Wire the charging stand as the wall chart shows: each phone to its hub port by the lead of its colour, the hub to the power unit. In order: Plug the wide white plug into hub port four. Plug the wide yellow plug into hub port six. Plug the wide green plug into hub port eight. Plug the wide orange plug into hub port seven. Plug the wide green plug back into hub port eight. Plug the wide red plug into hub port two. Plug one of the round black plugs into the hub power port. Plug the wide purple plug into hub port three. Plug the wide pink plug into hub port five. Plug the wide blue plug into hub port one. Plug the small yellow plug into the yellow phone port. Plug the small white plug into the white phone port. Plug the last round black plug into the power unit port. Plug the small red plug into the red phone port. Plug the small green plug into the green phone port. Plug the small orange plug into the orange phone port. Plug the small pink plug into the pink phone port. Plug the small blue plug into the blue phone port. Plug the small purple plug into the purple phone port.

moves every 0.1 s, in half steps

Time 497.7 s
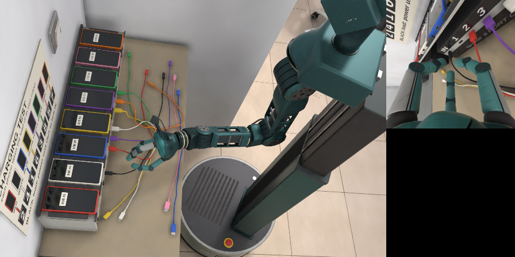C560 R496785370415540464535592520024t500480653i517510653m482510653e615781406

R548508433509442504500
R556512431513438499500
R561518435516438489500
R564520441521438482500
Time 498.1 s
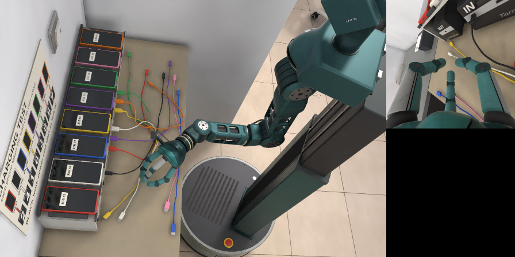C560 R509788355440548436524587542024t500480653i517510653m482510653e614781404

R564522448524440477500
R563520455525442476500
R558518461525448476500
R553516470527454477500
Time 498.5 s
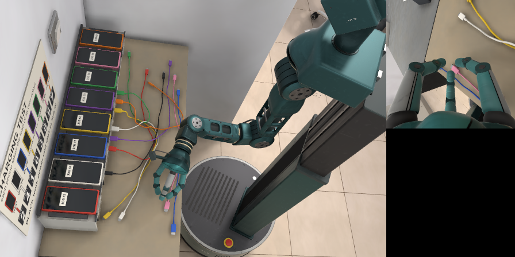C560 R523794346476568430517574566024t500480653i517510653m482510653e605782404

R535524479518470483500
R515534491508486491500
R504528498
R500510500
